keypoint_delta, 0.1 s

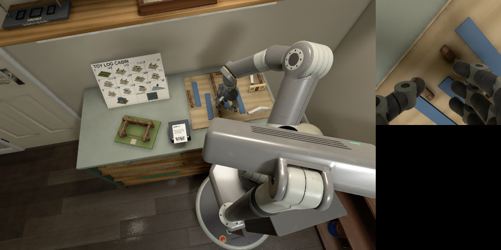R 155 1029 640, 3 100 -3, -74 4 67, 36, tips 0 -31 176, 30 28 178, 0 28 178, -30 28 178. Base. Camera 1137, -7 89 45, 100 7 0

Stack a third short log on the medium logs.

R475503529511499513495500490t500500500i500500500m500500500r500500500 B500500500
